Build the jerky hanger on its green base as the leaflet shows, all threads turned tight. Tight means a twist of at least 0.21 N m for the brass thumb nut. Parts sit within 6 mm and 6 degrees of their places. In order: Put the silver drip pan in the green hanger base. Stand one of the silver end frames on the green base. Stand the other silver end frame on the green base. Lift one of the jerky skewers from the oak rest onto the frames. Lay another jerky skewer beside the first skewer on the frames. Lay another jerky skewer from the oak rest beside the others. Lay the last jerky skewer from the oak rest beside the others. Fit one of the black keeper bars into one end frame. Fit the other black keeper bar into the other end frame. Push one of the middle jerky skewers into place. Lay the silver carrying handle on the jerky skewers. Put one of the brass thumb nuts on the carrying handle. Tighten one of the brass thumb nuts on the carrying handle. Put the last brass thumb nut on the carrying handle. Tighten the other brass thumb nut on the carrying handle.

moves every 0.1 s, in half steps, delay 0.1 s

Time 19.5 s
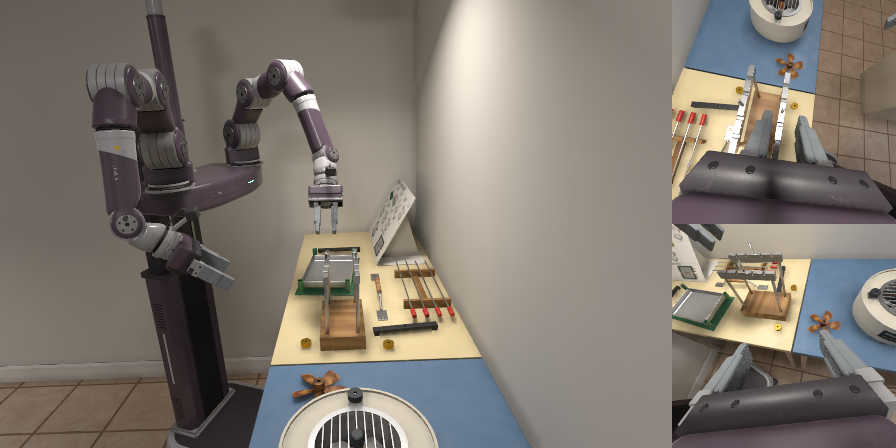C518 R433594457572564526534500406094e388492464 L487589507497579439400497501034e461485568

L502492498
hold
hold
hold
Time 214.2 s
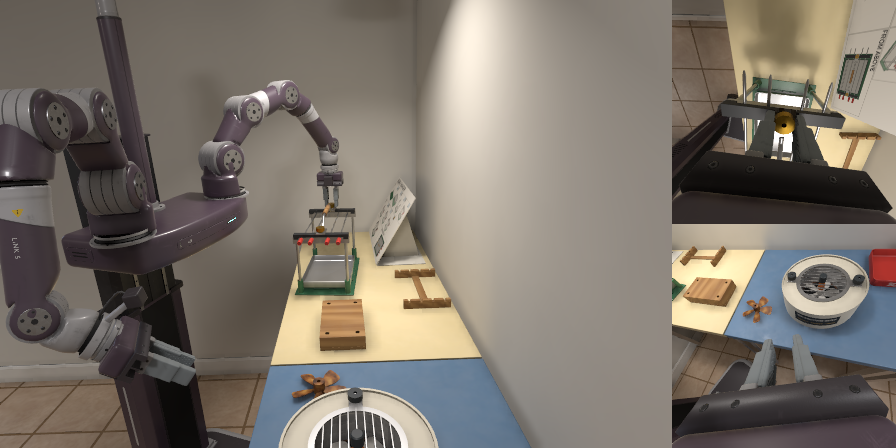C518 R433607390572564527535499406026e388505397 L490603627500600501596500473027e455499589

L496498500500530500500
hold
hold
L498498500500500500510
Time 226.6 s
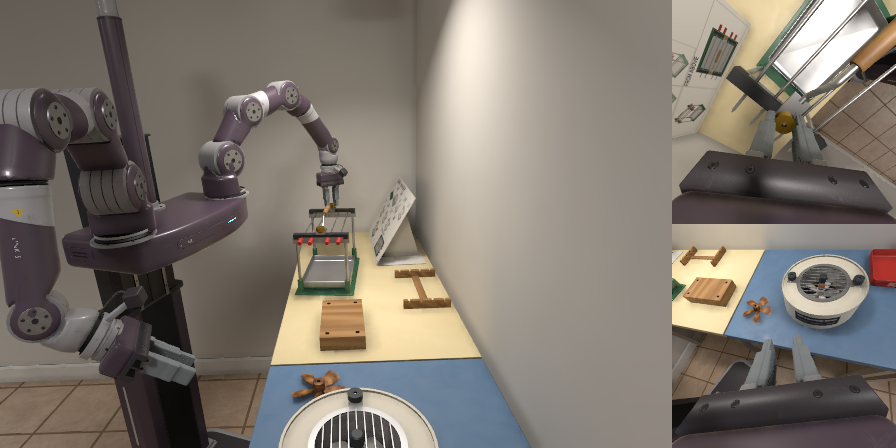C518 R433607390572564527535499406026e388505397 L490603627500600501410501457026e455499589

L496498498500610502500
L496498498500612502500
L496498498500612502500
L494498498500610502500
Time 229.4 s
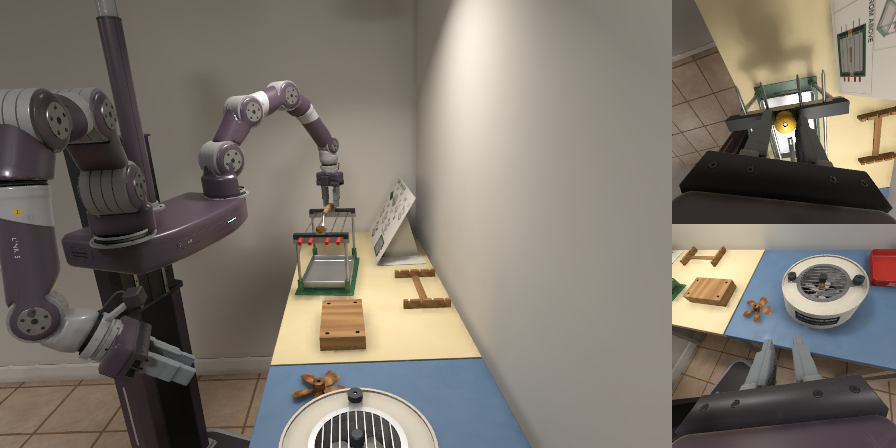C518 R433607390572564527535499406026e388505397 L490603627500600501590500456034e455499589

L498498500502398500500
L498498500502392500500
L500498500500392498500
L500498500500394498500
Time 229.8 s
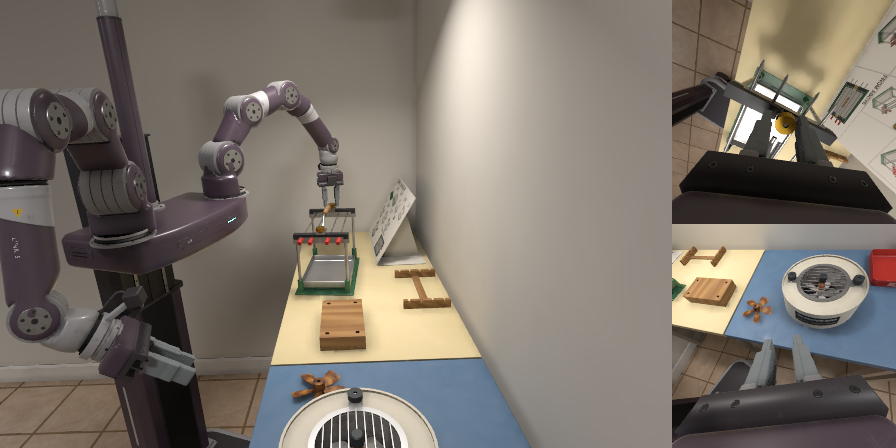C518 R433607390572564527535499406026e388505397 L490603627500600501598500520034e455499589

L498498500500392500500
L498498500500392500500
L498498500500394500500
L498500500500394500500
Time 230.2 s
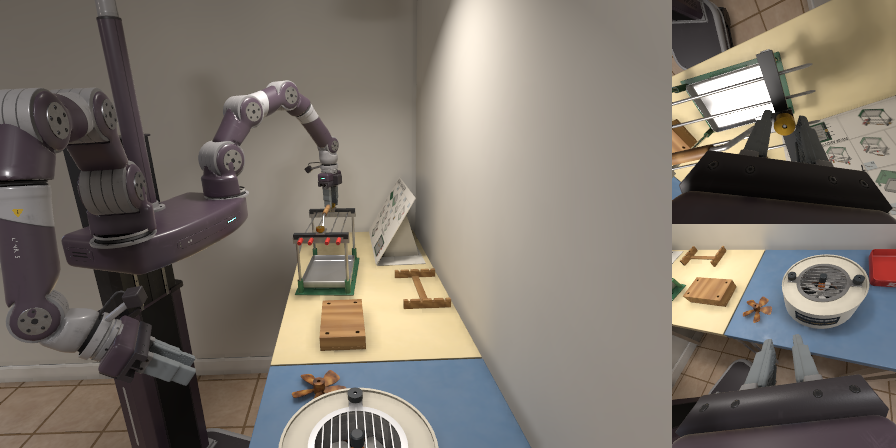C518 R433607390572564527535499406026e388505397 L490603628500600501545499589034e455499589

L500500500500392500500
L500498500500394500500
L498498498500392500500
L498498498500392500500
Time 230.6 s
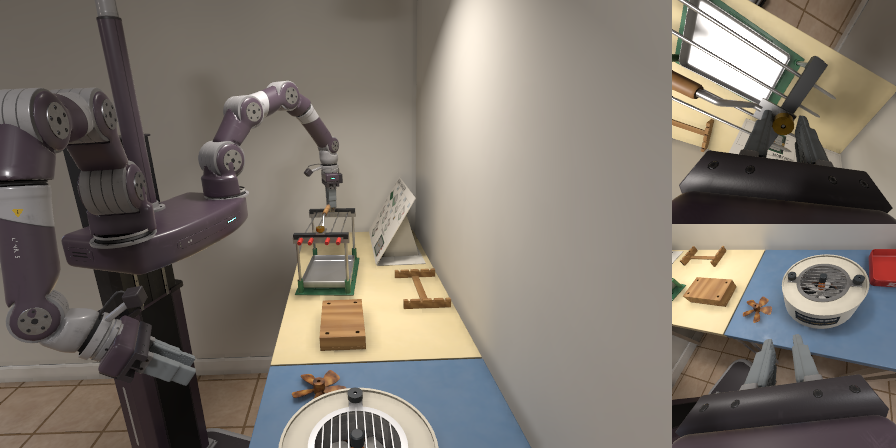C518 R433607390572564527535499406026e388505397 L490603628500600501467499594034e455499589

L498498500500392500500
L500498500500392500500
L500500500502394498500
L498500500502394498500
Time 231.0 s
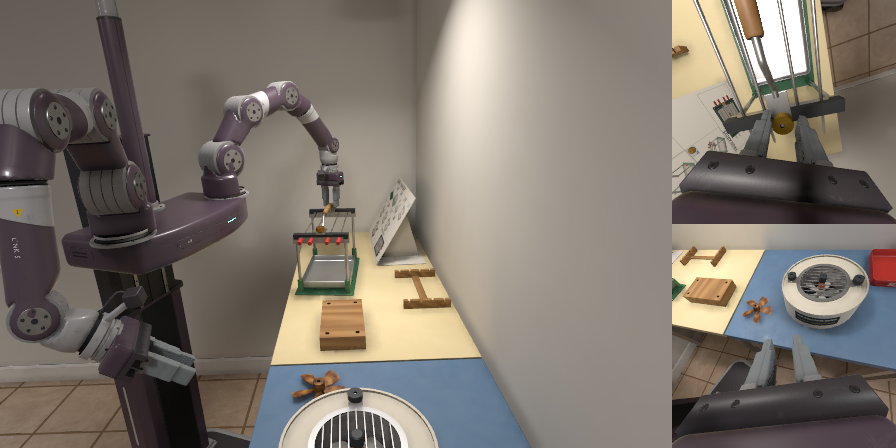C518 R433607390572564527535499406026e388505397 L490603628500600500409500542034e455499589

L498498498500392500500
L498496500500392500500
L498498500500394500500
L498500500500394498500
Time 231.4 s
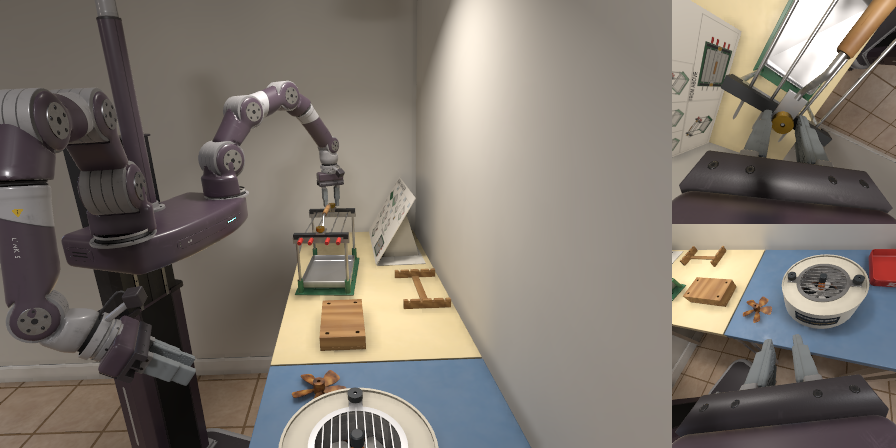C518 R433607390572564527535499406026e388505397 L490603628500600501407500463034e455499589

L500498500502392498500
L500498500502392500500
L500498498500392500500
L498498498500396498500
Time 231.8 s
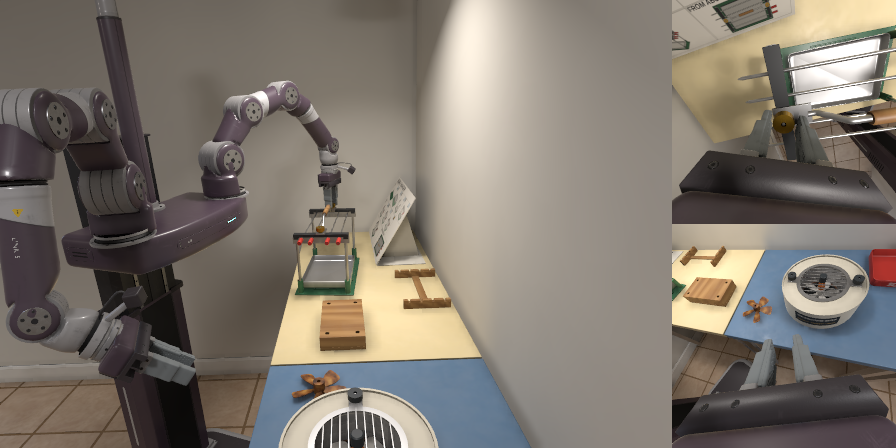C518 R433607390572564527535499406026e388505397 L490603628500600501463501407034e455499589

L498498500500430500500
L498498500500470500500
hold
L498500500500500500466
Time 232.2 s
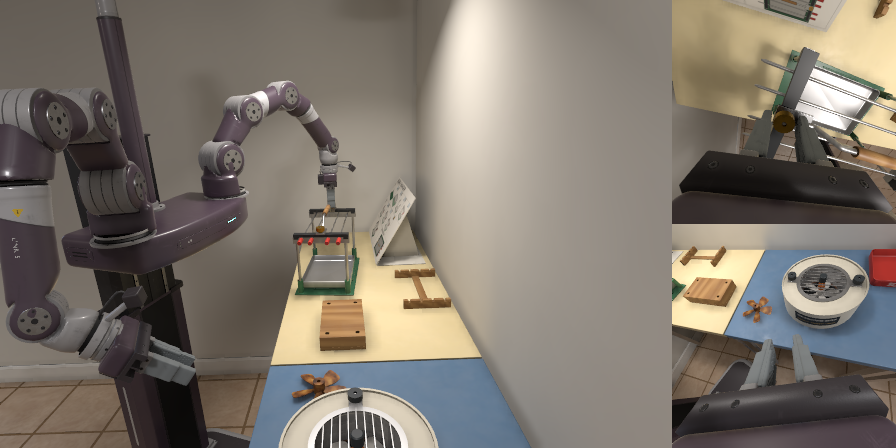C518 R433607390572564527535499406026e388505397 L490603628500600500504500400034e455499589

hold
hold
hold
L500498500500504500500
L500498500500536500500
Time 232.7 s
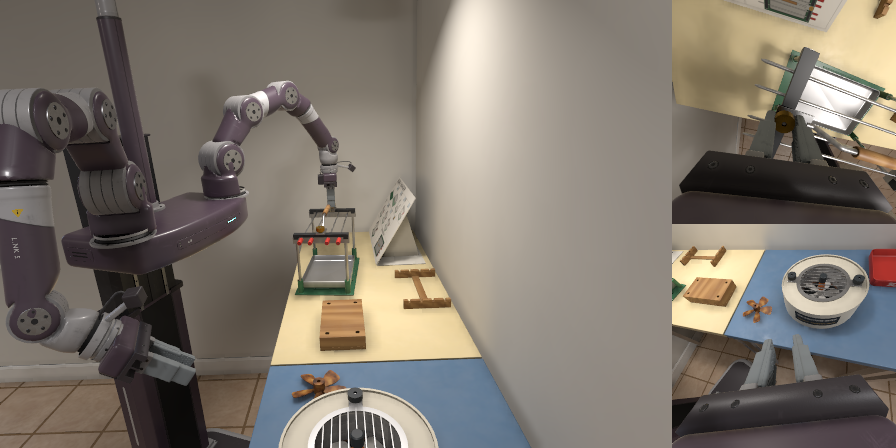C518 R433607390572564527535499406026e388505397 L490603628500600500504500400026e455499589

L500498500500578500500
L498498498500600500500
L498498498500604500500
L498498498500604502500
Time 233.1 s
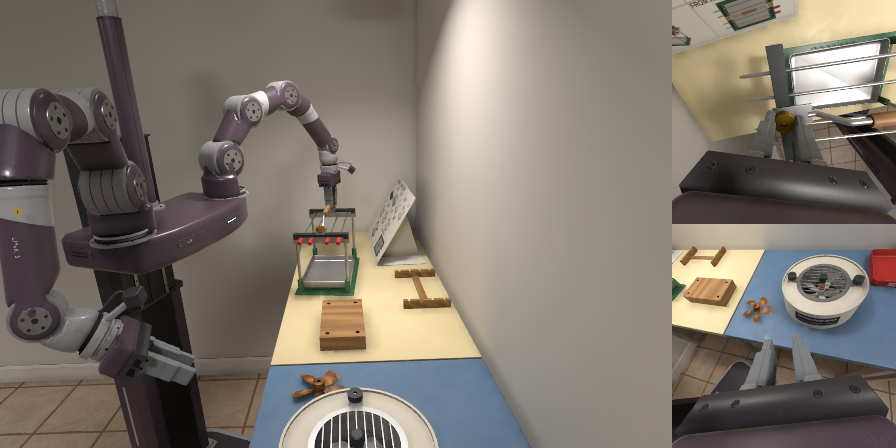C518 R433607391572564527535499406026e388505397 L490603628501600501449501414026e455499589

L498498500500604502500
L498498500498606502500
L498498500498604502500
L496498498500604502500
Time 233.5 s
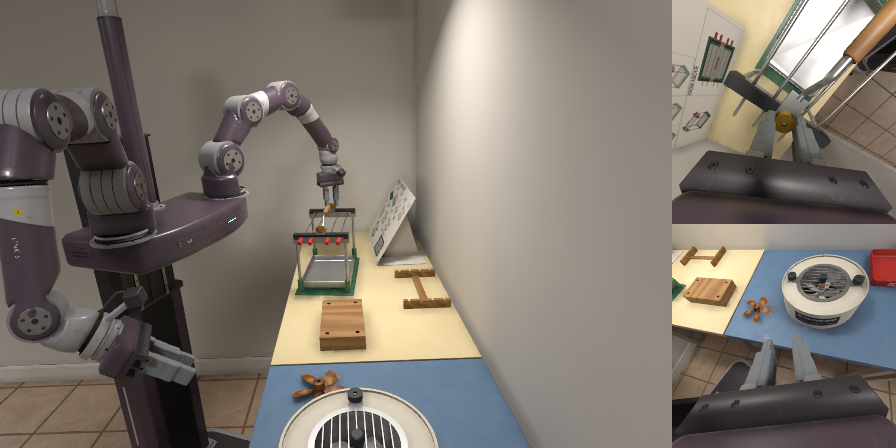C518 R433607390572564527535499406026e388505397 L490603628500600501403501475026e455499589

L496498498500606502500
L496498498500606502500
L496500500500606502500
L494500500500604502500
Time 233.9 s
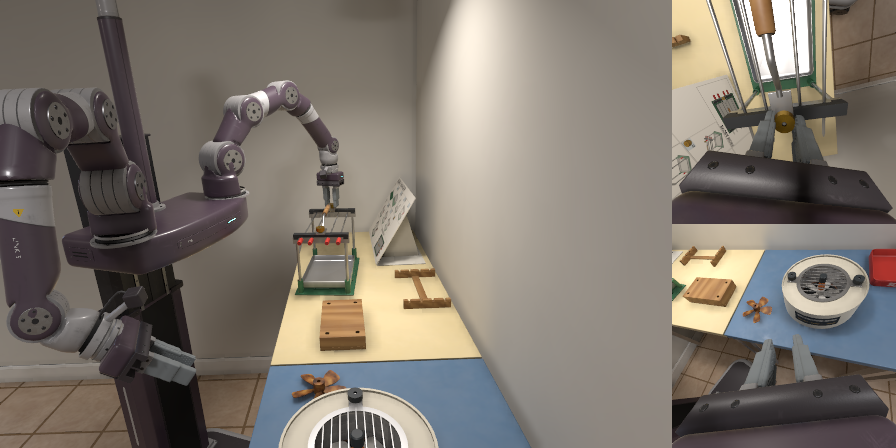C518 R433607390572564527535499406026e388505397 L490603627501600501414500551026e455499589

L494500500500604502500
L494500500500606504500
L494500500500604502500
L492500502500590502500
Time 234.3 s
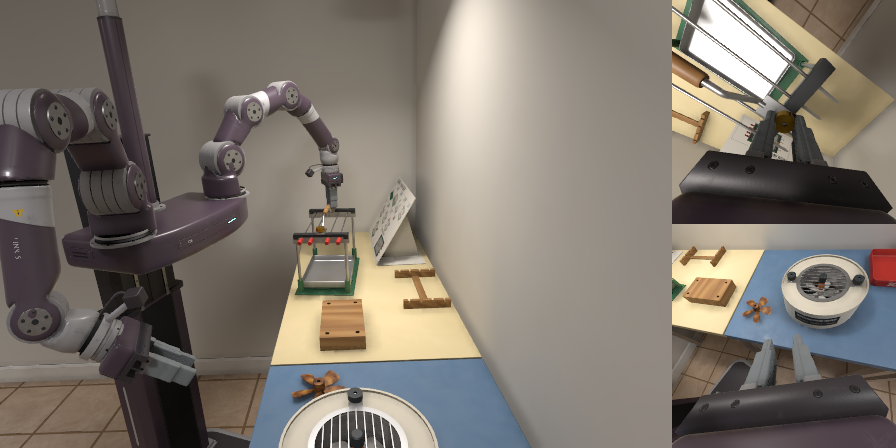C518 R433607390572564527535499406026e388505397 L490603627500600500475500597026e455499589

L494498502500574502500
L496498504500562500500
L498500504502560500500
L500500502502558500500
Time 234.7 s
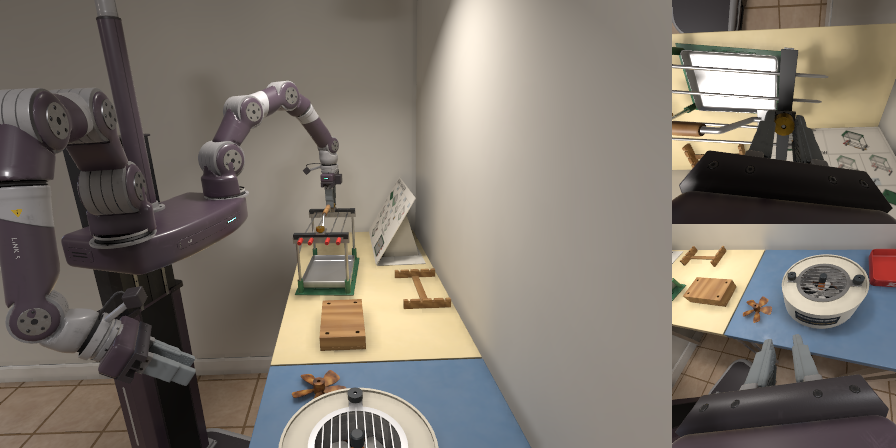C518 R433607390572564527535499406026e388505397 L489603627500600500529500596027e455499589

L500498502500558500500
L500500502500560500500
L498500502500558500500
L498498500500538500500
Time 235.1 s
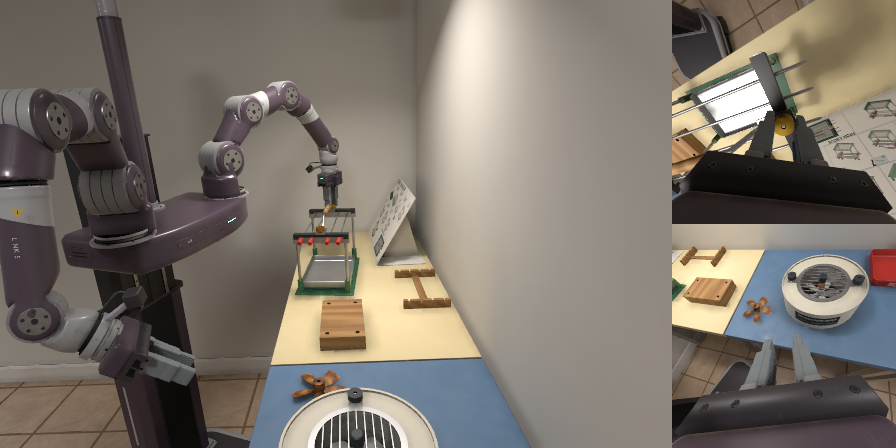C518 R433607390572564527535499406026e388505397 L490603627500600501566500575027e455499589

L500498500500514500500
hold
hold
hold
L498498500500514500500
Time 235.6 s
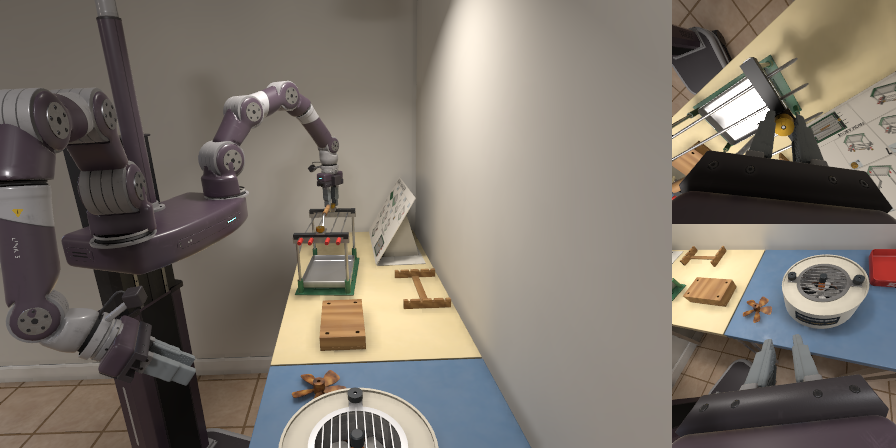C518 R433607390572564527535499406026e388505397 L490603628500600501574500567026e455499589

L498498500500526500500
L498498500500532500500
L498498498500530500500
L498500498500520500500
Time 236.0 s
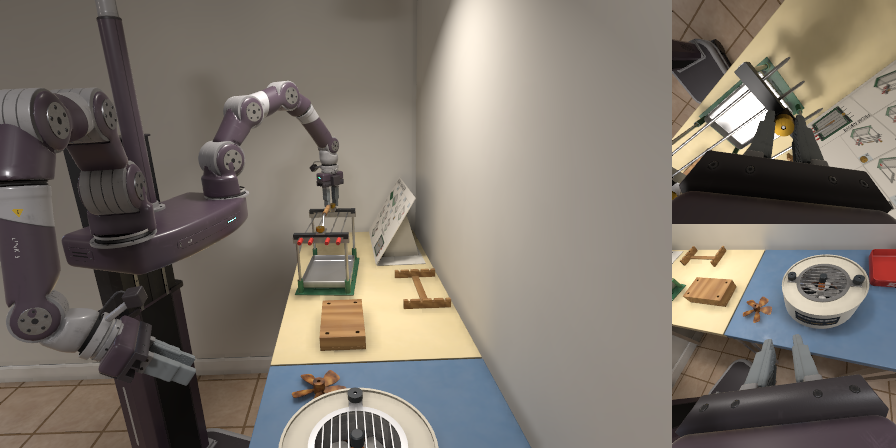C518 R433607390572564527535499406026e388505397 L490603628500600501583500556027e455499589

hold
hold
hold
hold
L498500498500514500500
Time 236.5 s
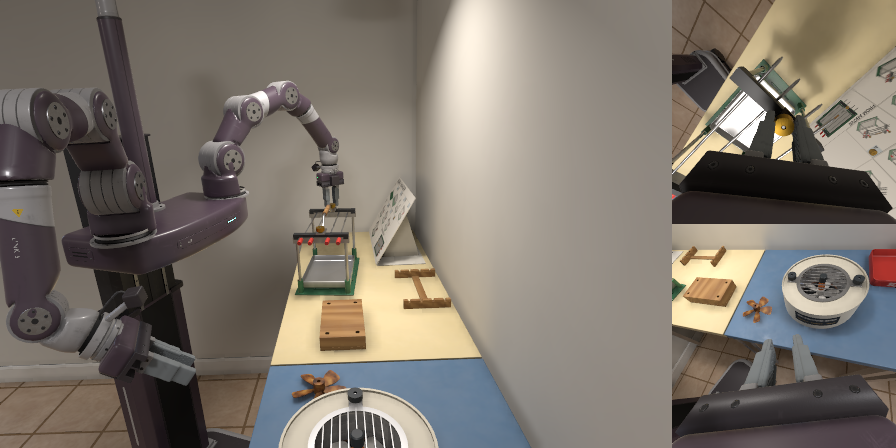C518 R433607390572564527535499406026e388505397 L490603628500600501587500549027e455499589

L498500498500526500500
L498498498500530500500
L498498498500530500500
L496498498500520500500
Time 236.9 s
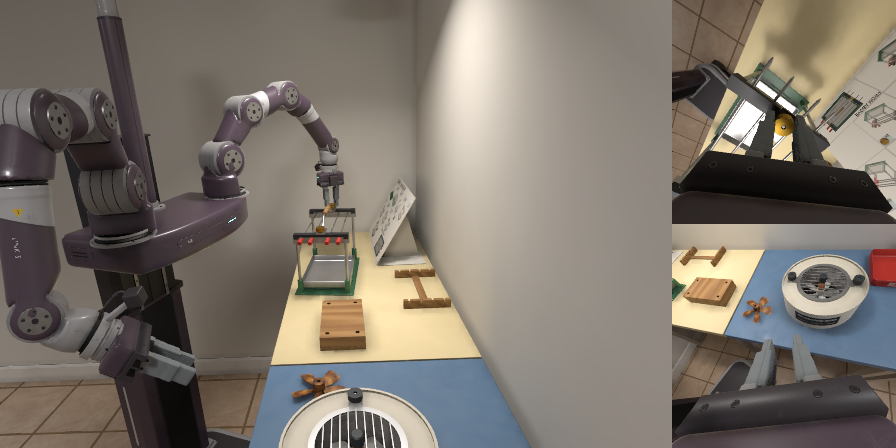C518 R433607391572564527535499406026e388505397 L490603628500600501594500533027e455499589

hold
hold
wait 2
L498498500498522500500
L498498500498546500500
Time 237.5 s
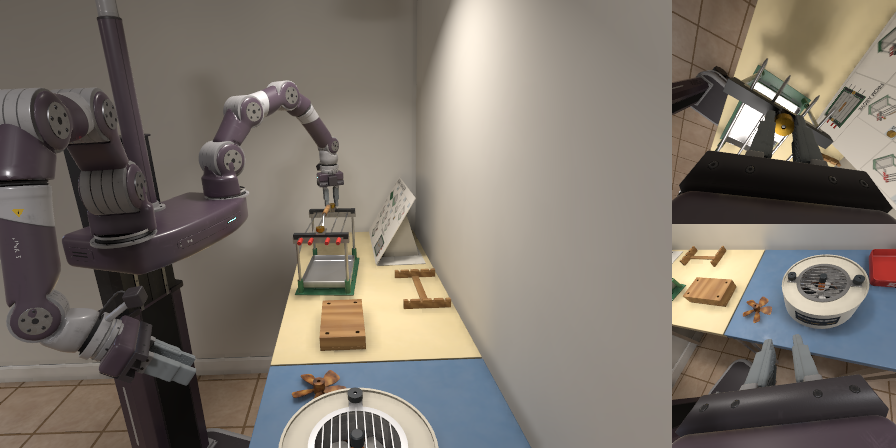C518 R433607391572564527535499406026e388505397 L490603628500600501596500527026e455499589

L498498500500556500500
L496498498500554500500
L496498498500534500500
hold
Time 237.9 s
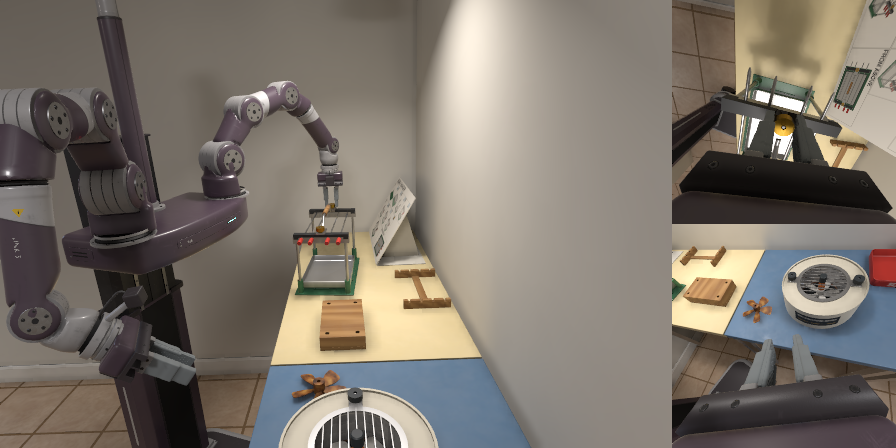C518 R433607391572564527535499406026e388505397 L490603628500600501600500492027e455499589

hold
L496498498500502500500
hold
hold
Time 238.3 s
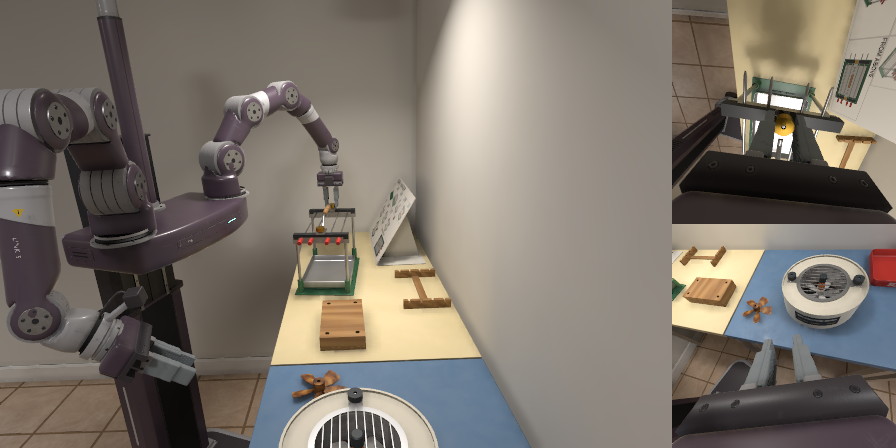C518 R433607390572564527535499406026e388505397 L490603628500600501599500487027e455499589

L496498498500520500500
L496498498500540502500
L496500500500548502500
L496500500500546500500
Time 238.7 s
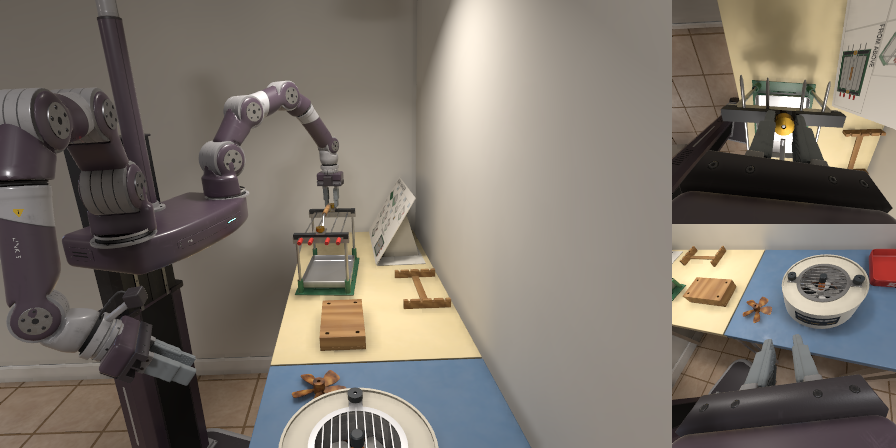C518 R433607390572564527535499406026e388505397 L490603627500600501596500472027e455499589

L494498500500530500500
L494498500500512500500
hold
hold
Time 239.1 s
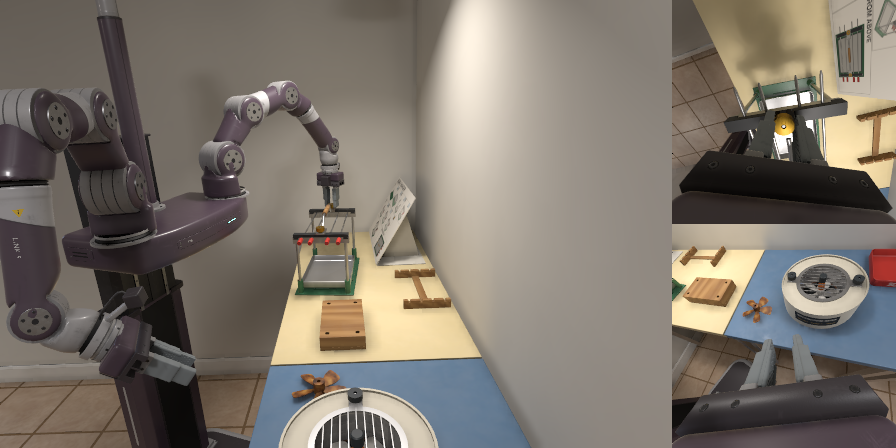C518 R433607390572564527535499406026e388505397 L490603627500600501588500453027e455499589

hold
L496498500500500500500
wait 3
L496498500500500500513
hold
hold
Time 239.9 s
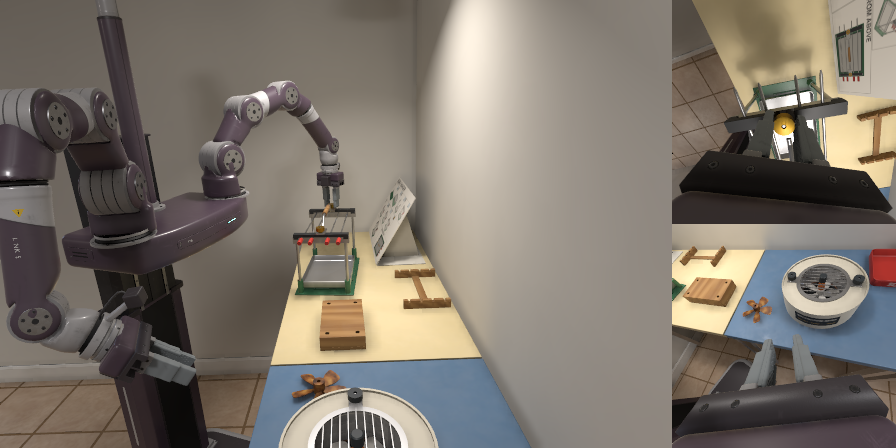C518 R433607390572564527535499406026e388505397 L490603627500600501588500452040e455499589

hold
L500492500
L498474500
L498454502504500502500
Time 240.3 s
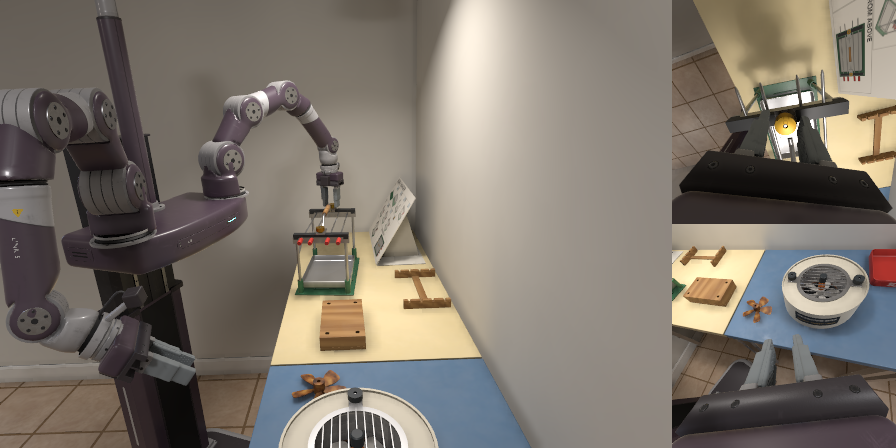C518 R433607390572564527535499406026e388505397 L490602627500600501588500452040e455499589

L500440508514500504500
L505436516524500503500
L511440522532500505500
L509448520536500507500
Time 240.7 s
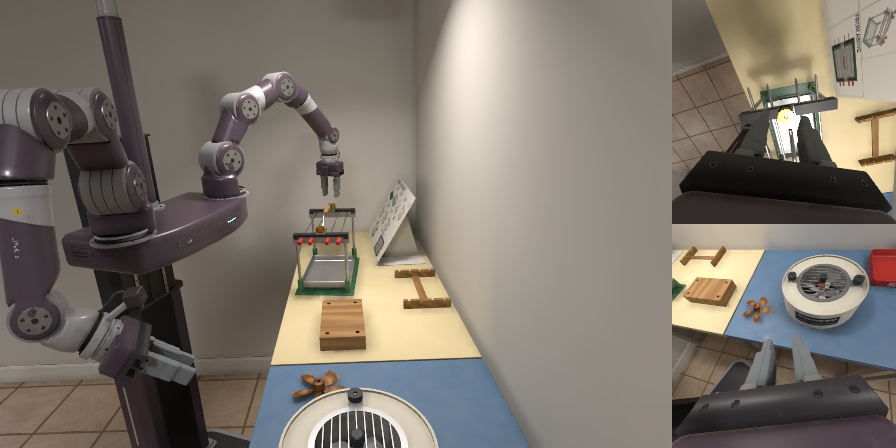C518 R433607390572564527535499406026e388505397 L490591629499599511588506453040e453492584

L500456510536500507500
L486464496538500507500
L473478483538500507500
L465490471536500505500
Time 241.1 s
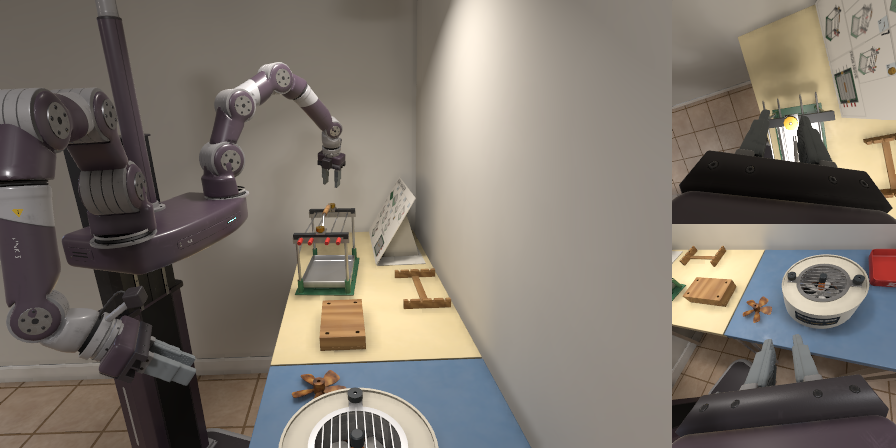C518 R433607390572564527535499406026e388505397 L490582632494593537587522457040e452486575

L461498465536500505500
L455506458532500505500
L446512448522500503500
L444516444512500502500
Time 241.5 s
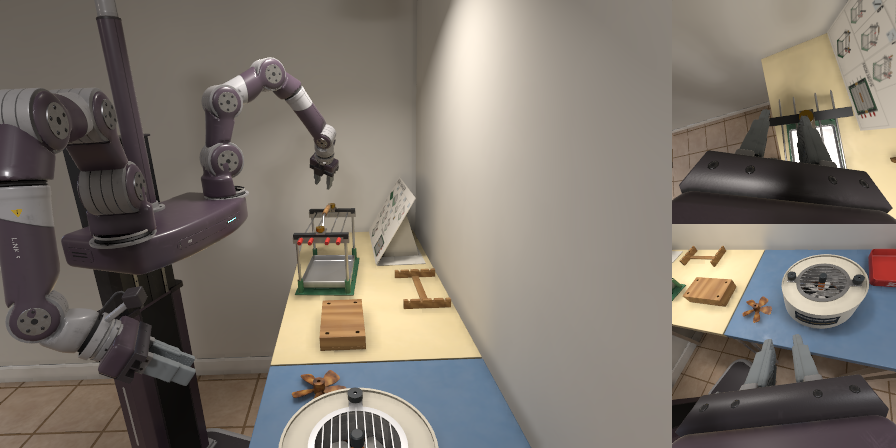C518 R433607390572564527535499406026e388505397 L482581624492580560586536464040e448484564

L448518448506500502500
L456518455
L469514467
Re500500502 L479510481e502494496
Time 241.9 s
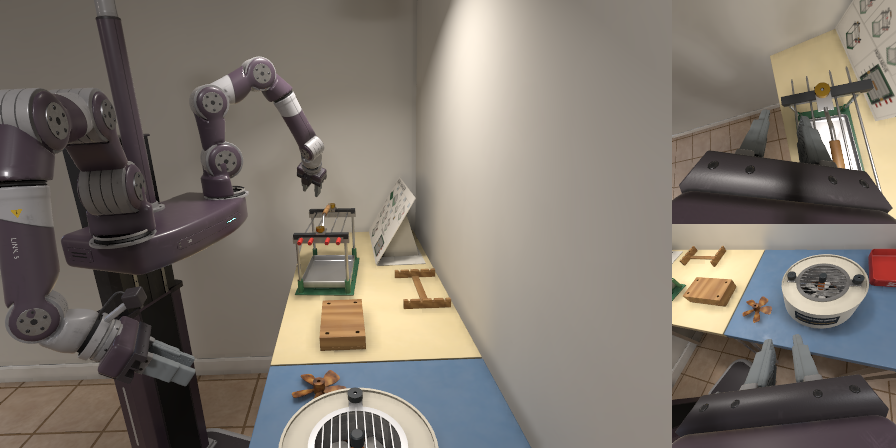C518 R433607390572564527535499406026e388505397 L472585612492576565586539466040e442484557

Le504496502
hold
hold
hold
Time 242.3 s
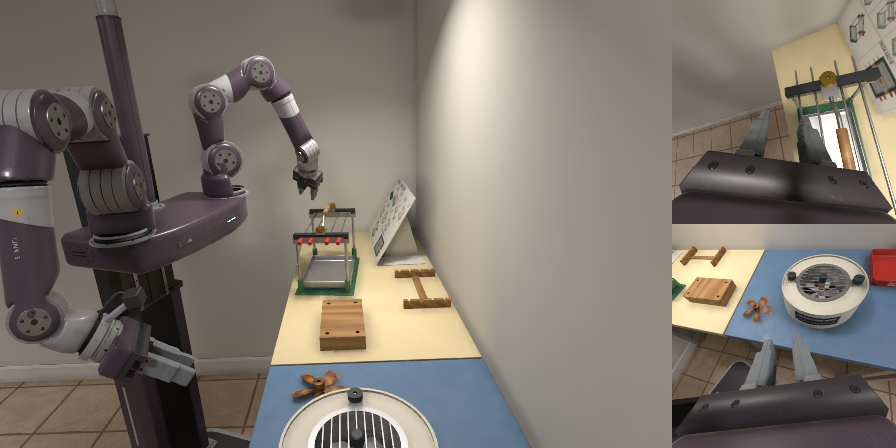C518 R433607390572564527535499406026e388505398 L469586610491576565586539466040e442483556

hold
hold
hold
hold
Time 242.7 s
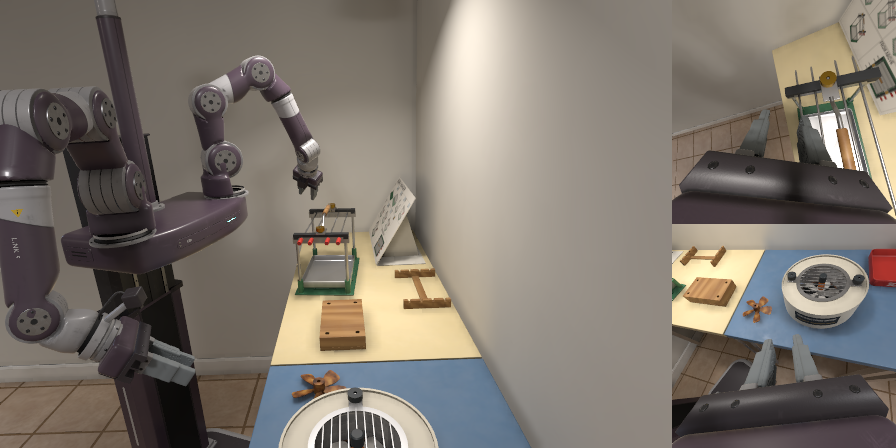C518 R433607390572564527535499406026e388505398 L469586610491576564586539466040e442483557

hold
hold
hold
hold
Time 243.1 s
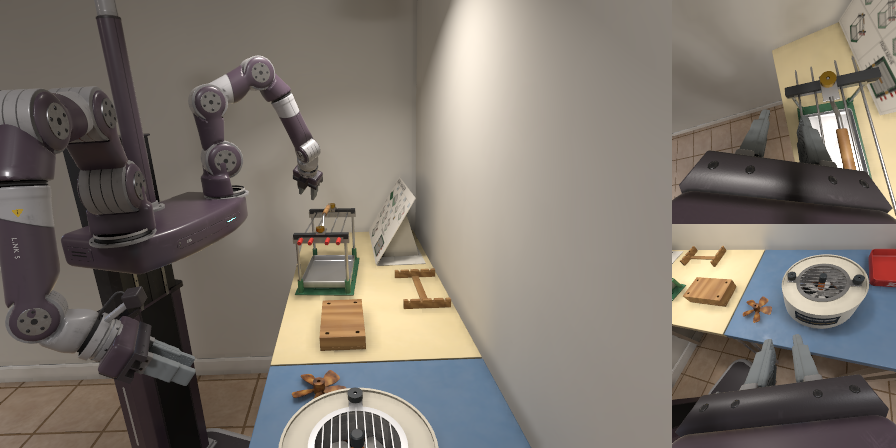C518 R433607390572564527535499406026e388505398 L469586610491576564586539466040e442483557

done
